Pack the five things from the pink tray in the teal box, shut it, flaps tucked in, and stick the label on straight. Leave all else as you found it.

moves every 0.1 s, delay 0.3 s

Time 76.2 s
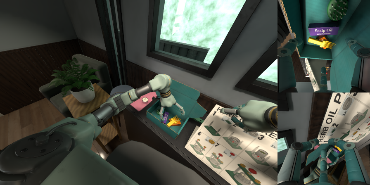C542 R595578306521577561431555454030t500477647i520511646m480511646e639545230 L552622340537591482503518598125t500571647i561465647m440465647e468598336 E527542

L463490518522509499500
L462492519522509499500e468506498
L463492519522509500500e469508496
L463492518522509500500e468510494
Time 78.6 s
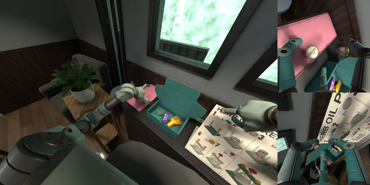C542 R595577306521577561431556454030t500477647i520511646m480511646e639545230 L513625385549564559541423550124t500570647i561465647m439465647e429617318 E527542

hold
L500499499
hold
hold
L501502501t500492500i493504500m507504500
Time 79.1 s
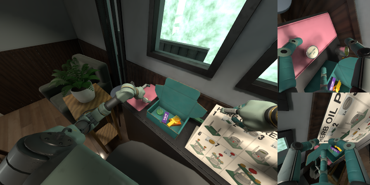C542 R595577306521577561431556454030t500477647i520511646m480511646e639545230 L513626385549564559541423550124t500570647i561465647m439465647e429617318 E527542

L503506502t500489500i490506500m510506500
L504510503t500490500i490506500m510506500
L504511503t500493500i490505500m509505500
L503511502t500496500i496502500m505503500
L503511502500501500500t500496500i496502500m504502500
L503511502t500505500m503502500e507505497
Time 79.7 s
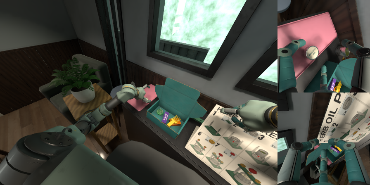C542 R595577306521577561431556454030t500477647i520511646m480511646e639545230 L514627386549564559541423550105t500560647i553470647m448470647e430618318 E527542

L503511503t500500501i492505500m508505500
L502510502t500497500i499501500m501500500
L502510502501500500500i496502500m503502500
L501509501i503499500m497498500
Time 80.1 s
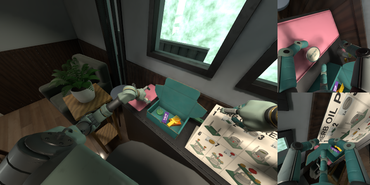C542 R595577306521577561431556454030t500477647i520511646m480511646e639545230 L515632387549564558541424550094t500557647i547472647m453473646e431619317 E527542

L501508500i502499500
L500507499
L500507499m498499500
L499508499
